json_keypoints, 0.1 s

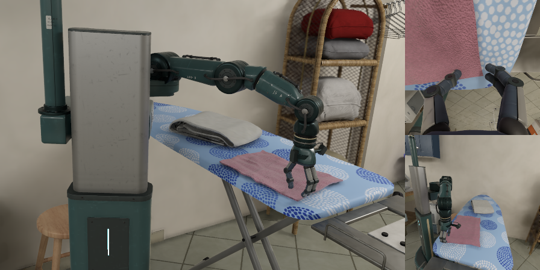R -130 -522 929, 0 0 -100, -84 -54 0, 40, tips 0 -26 122, 10 28 123, -10 28 124. Camera -1167 -163 1385, 95 -8 -29, -6 -100 6
{"arm": {"points": [-130.8, -522.0, 1049.5, -105.1, -506.0, 929.6, -155.6, -538.0, 929.4], "thumb": [0.0, -26.1, 122.1], "index": [9.7, 27.8, 122.9], "middle": [-9.7, 28.3, 123.6]}}

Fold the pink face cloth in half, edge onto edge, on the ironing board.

{"arm": {"points": [-131.7, -529.1, 1055.6, -103.3, -510.0, 936.4, -154.7, -545.8, 934.9], "thumb": [0.0, -29.1, 122.1], "index": [9.7, 28.5, 123.0], "middle": [-9.7, 28.4, 123.6]}}
